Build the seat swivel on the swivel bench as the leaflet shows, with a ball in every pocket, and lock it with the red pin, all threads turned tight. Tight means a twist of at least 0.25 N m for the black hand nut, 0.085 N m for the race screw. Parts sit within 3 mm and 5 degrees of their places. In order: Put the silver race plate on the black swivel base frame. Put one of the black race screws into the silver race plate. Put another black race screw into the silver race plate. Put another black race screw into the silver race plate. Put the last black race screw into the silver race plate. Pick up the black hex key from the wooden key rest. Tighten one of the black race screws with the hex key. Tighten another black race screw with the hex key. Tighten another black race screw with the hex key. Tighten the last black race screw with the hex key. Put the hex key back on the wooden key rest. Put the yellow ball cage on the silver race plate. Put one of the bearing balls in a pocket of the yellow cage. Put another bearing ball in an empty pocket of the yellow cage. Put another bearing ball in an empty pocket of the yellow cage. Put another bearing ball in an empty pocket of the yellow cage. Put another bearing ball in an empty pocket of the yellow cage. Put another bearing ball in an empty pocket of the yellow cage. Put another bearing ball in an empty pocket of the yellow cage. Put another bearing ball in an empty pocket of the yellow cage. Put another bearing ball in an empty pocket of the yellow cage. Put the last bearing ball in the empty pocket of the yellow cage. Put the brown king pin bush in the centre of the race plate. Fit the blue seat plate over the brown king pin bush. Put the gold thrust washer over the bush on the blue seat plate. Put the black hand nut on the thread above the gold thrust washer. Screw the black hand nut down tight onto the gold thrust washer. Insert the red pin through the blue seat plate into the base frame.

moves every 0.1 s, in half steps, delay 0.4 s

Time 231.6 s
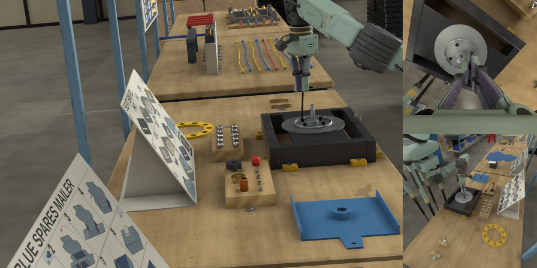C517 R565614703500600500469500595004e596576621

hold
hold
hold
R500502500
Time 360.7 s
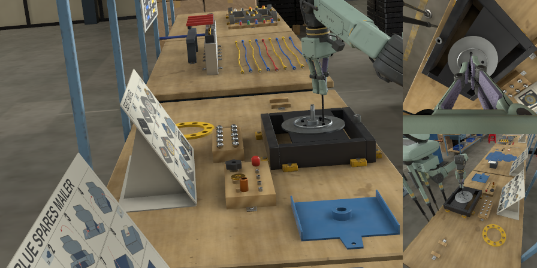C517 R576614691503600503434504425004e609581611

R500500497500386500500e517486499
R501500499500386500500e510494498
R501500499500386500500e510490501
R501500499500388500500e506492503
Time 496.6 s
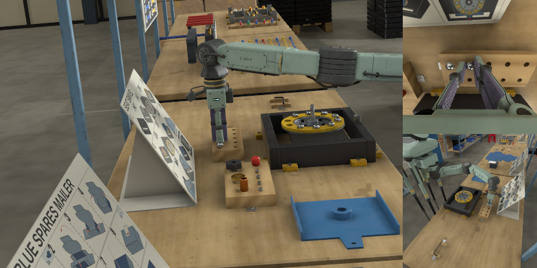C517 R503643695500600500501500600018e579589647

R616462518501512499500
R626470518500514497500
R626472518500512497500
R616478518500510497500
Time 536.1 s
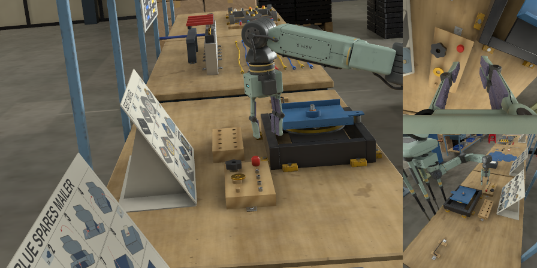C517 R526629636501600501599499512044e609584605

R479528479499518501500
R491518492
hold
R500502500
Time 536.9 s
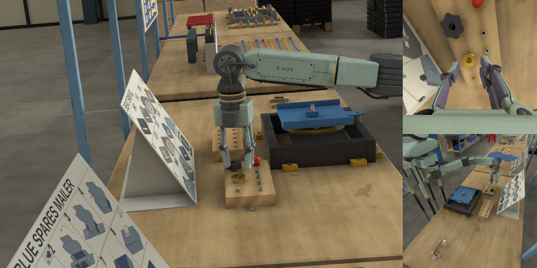C517 R512637620501600501595500468044e601590610

R497530503
R497538503
R499536501
R500522500
hold
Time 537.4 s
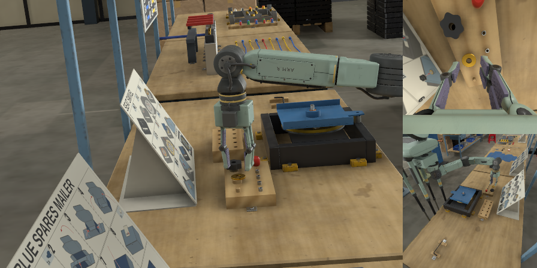C517 R512639620500600500595500468044e601591610

hold
R501500499500500500460
R500500500500500500460
R500500500500500500460
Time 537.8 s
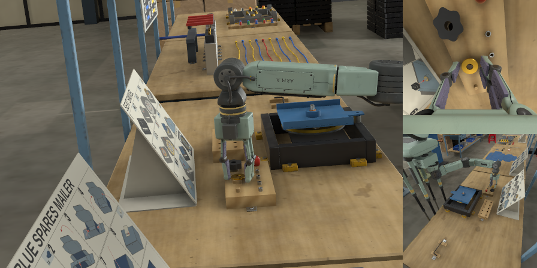C517 R512645621500600500595500468044e601594609

R500500500500500500463
hold
hold
hold
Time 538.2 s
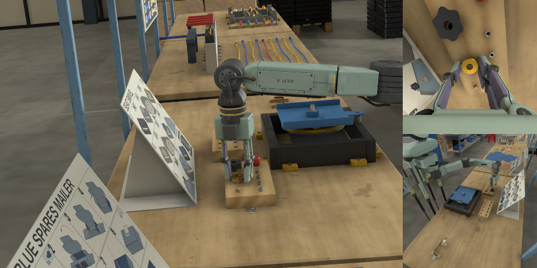C517 R512645621500600500595500468034e601594609

hold
R500498500
R500486500
R500468503
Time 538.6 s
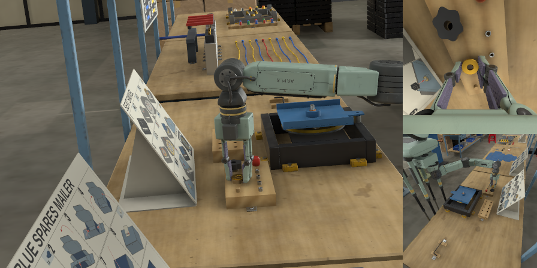C517 R512645621500600500595500468033e601594609

R511442515503500500500
R526428534507500498500
R547438561511502497500
R564460581517502493500
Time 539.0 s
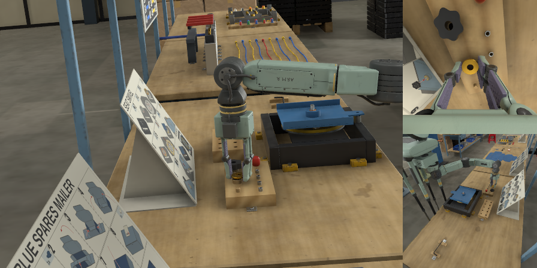C517 R512641621500600501595500468033e601592610

R573474592518500492500
R573478595519500490500
R573480598521500492500
R575480596521500492500
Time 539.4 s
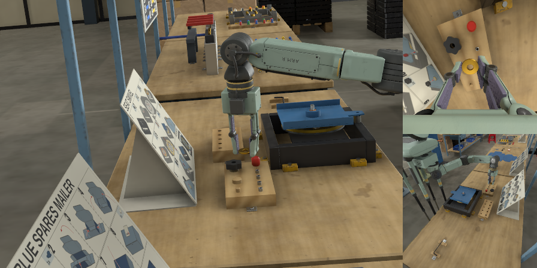C517 R523629635502600509595501468033e606587606

R576480598521500492500
R576478598521500492500
R575478599521500492500
R576478598521500492500
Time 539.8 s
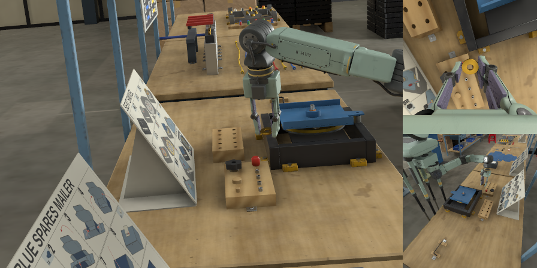C517 R539625656507597522595501468033e611588601

R575480596521500492500
R575480596521502492500
R566490588519502493500
R558502576517500493500
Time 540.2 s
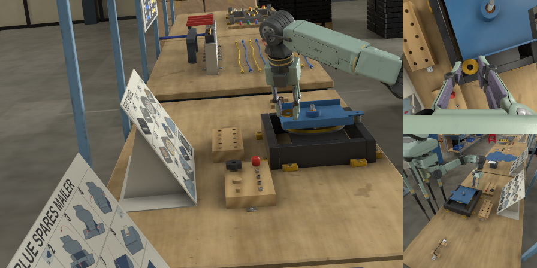C517 R556620677512593536595500468033e614591599

R537516549512500495500
R514524520
R503520505
hold
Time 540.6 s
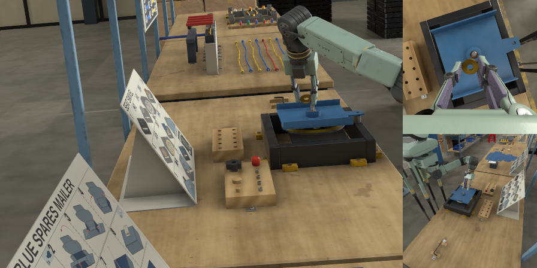C517 R569619694516587546595500468033e613594599

hold
hold
hold
hold
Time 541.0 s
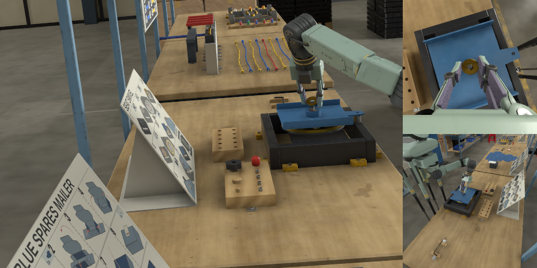C517 R570622695516586548595500468033e613597599

hold
R500500500508500497500
R499502499519500493500
R498504496533500490500
R498506496542500486500
R498506496536500487500
R499504499524500492500
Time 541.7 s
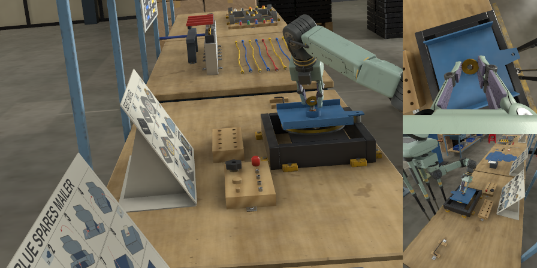C517 R570622695518583553595500468033e614601598

R500502500512500495500
R500500500
hold
hold
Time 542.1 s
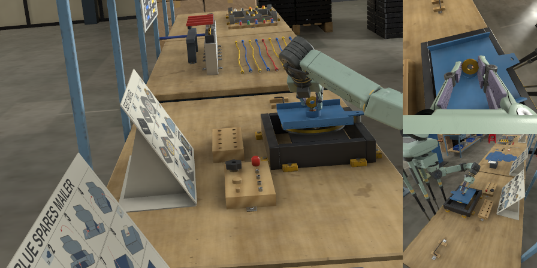C517 R569623695525564573595500468033e618617596

hold
R500504500e503494497
R500506500
R500506500
R500498500
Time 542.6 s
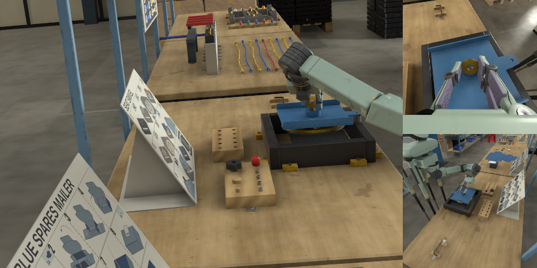C517 R569623694525563573595500468033e619618596

hold
hold
hold
hold
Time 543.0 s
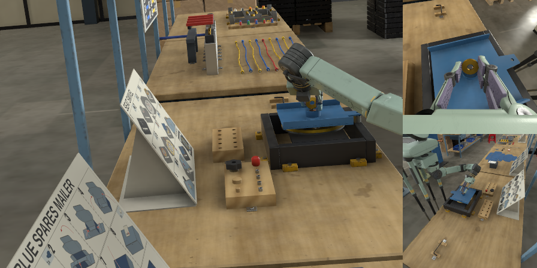C517 R569624694525563573595500468033e619618596

hold
hold
R500502500
hold
R501502501
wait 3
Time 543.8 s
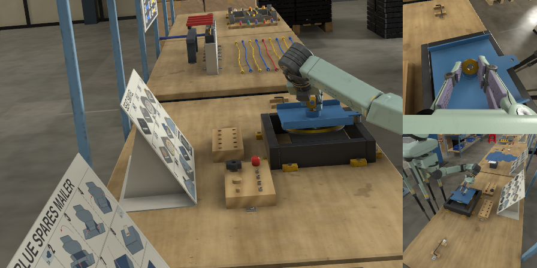C517 R569624694525563573595500468033e619618596

R499500501
R500500500
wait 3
R501500501
hold
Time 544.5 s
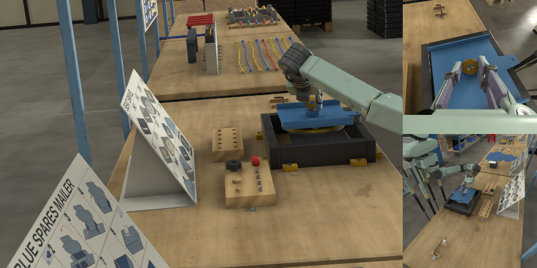C517 R569624694525563573595500468033e619618596

hold
R500502500
R500504500
R500506500
R499506501
R499506501
R499508501
R499508501
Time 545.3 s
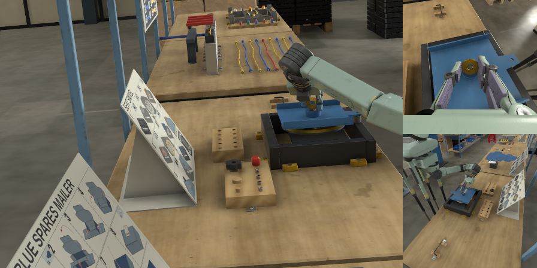C517 R570624694525563573595500468033e619618596

R499498501
hold
hold
hold
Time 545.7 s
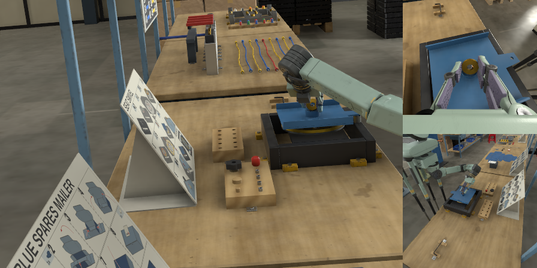C517 R570625694525563573595499468033e619619596

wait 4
R500502503
hold
hold
hold
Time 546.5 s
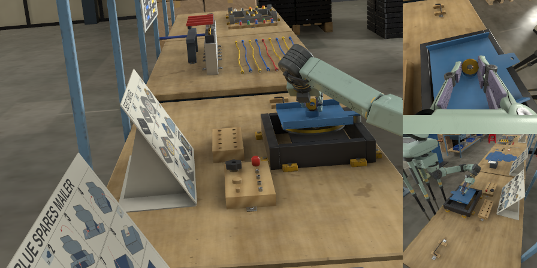C517 R569625694525563573595500468033e619618596

R499502501
hold
R499502499
R501502499
hold
R503500503
R502500504
hold
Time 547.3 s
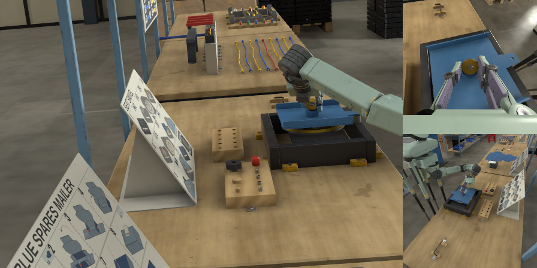C517 R569625694525563573595500468033e619619596

R499500504
R499502501
hold
R499506501
R499508501
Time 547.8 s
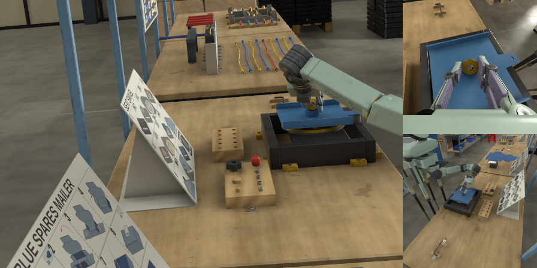C517 R570625694525563573595500468033e619618596

R500500500
R499498501
hold
hold
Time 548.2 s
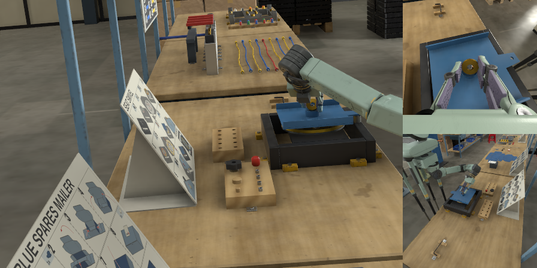C517 R570625694525563573595499468033e619619596

hold
hold
hold
R500500503
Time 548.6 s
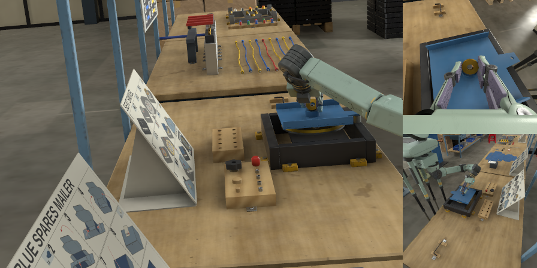C517 R570625694525563573595500468033e619619596

R500502503
hold
R500502506
R499502504
R497502503
R497502500
R499502499
hold
R503502500
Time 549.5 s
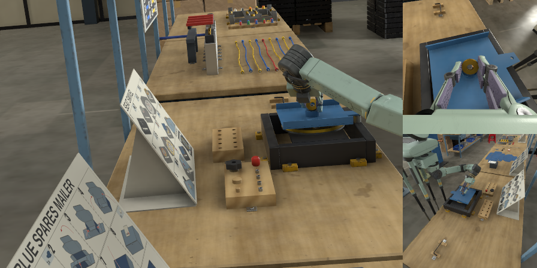C517 R569625694526563573595499468033e619619596

R504502501
R503500503
R500500506
hold
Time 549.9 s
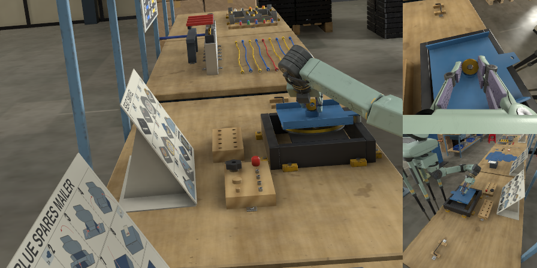C517 R570625694525563573595500468033e619619596

R499502504
R499502501
R499504501
R499506501
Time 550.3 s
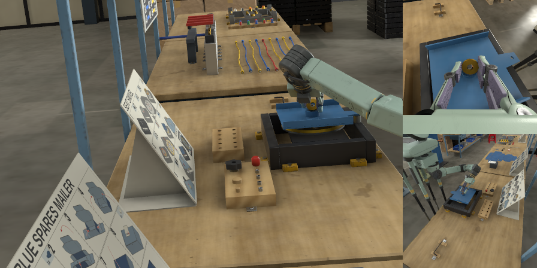C517 R570625694525563573595499468033e619619596

R499508501
R499500501
hold
hold
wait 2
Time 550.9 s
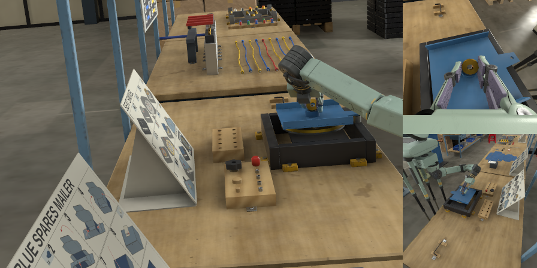C517 R570625694525563573595499468033e619619596

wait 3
R500502503
R499502504
R499502507
R497502506
R496502502
R497502500
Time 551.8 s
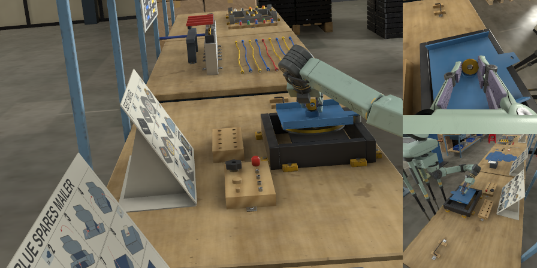C517 R570625694525563573595499468033e619619596

R499502499
R501502499
R503502500
R503502503
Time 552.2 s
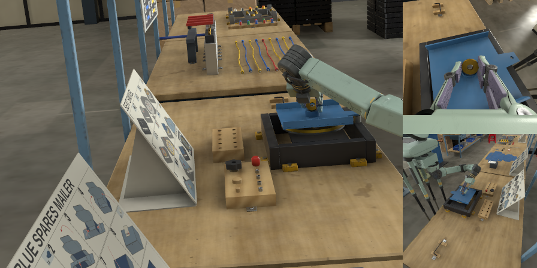C517 R569625694526563573595499468033e619619596

R503500505
R502500507
R499502507
R500502500
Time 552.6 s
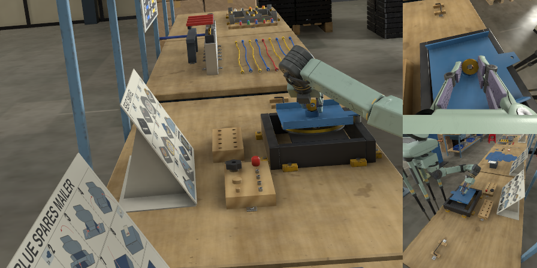C517 R570625694525563573595500468033e620619596

hold
hold
hold
R500502503
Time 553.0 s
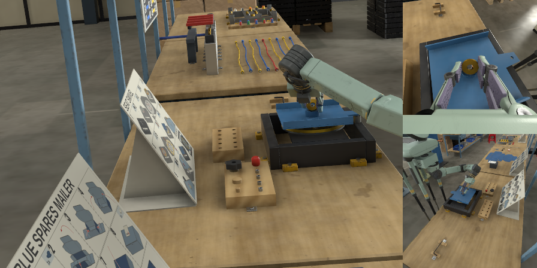C517 R570625694525563573595500468033e619619596

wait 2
R500500503
R500496503499500501500
R500492503496500502500
R500488503492500503500
R500486503486500506500
R502486504481500507500
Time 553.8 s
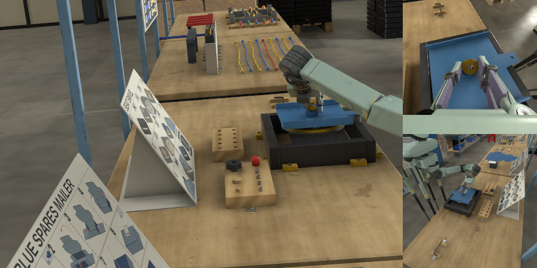C517 R570625694525563573595500468033e619619596

R502492504474500509500
R500496503468500512500
R500496503465500512500
R502498504464500511500
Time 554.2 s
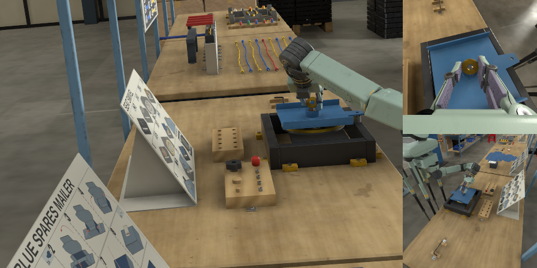C517 R570623695523570568595500468033e617611596

R502498504462500512500
R502498504464500513500
R502498504467500513500
R503500505468500512500
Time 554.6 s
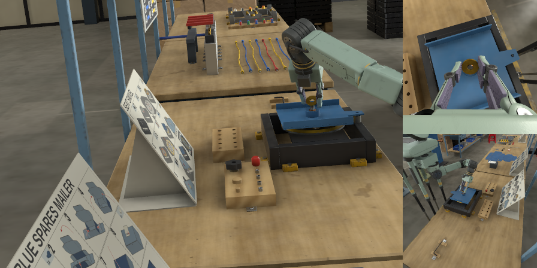C517 R570622696517586549595500468033e612596599

R502500504471500509500
R500500503478500507500
R500500503485500505500
R501500501492500503500
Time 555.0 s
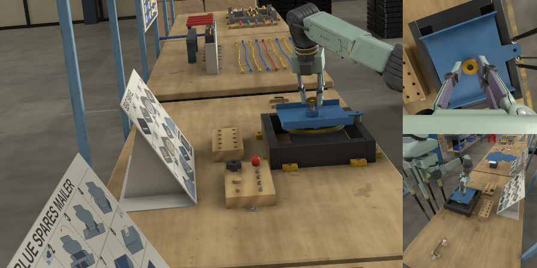C517 R570621697508597524595500468033e608581606

hold
hold
hold
hold
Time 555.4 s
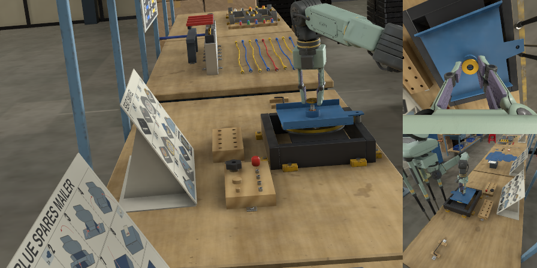C517 R570622697503600509595500468033e606574611

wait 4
R497500500
R497502500
R499506501
R500508500
R500508500
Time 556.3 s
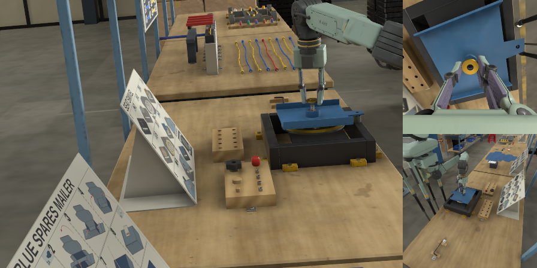C517 R571621697503600509595500468033e606574611

R500508500
R500508500
R500506500
R500500500
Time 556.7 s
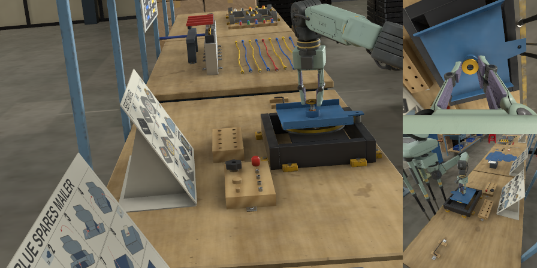C517 R570623697503600509595500468033e606574611

hold
hold
hold
hold
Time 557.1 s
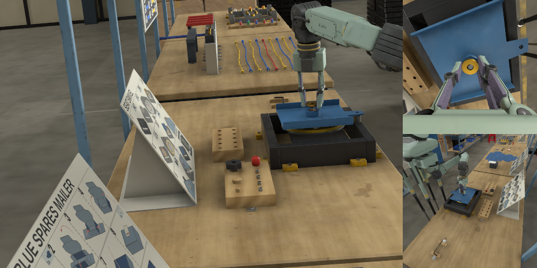C517 R570624697503600509595500468033e606575611

hold
hold
hold
hold
R500502500
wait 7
R499500501
hold
R499500499
hold
R500502500
R501502501
R501504501
R501506501
R499506501
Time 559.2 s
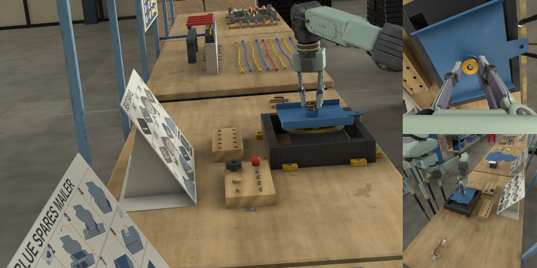C517 R570624697503600509595500468033e606575611

R499506501
R499506501
R501506501
hold
